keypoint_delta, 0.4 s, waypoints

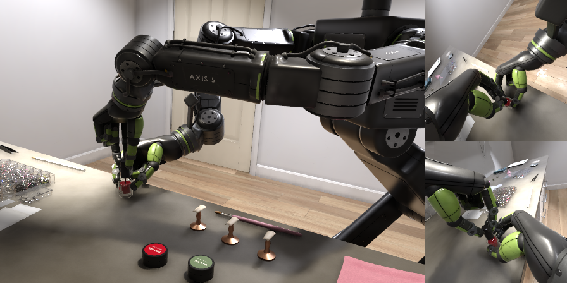R -154 287 687, -30 56 -77, -94 -5 33, 20, tips 16 28 124, 24 63 126, 6 62 125, -10 43 56, -22 42 51. L -155 239 681, 0 100 -2, 55 -1 -83, 6, tips 16 -35 124, 23 -55 125, 6 -57 125, -10 -43 56, -22 -42 51. Camera 314, 2 27 96, 100 -6 0

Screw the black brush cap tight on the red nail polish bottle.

R500502499488501506516502496t500515496i498491497m499493498r500500500l500500500 L498503500493501504511501498t497484494i498507497m500507497r500499500l500500500
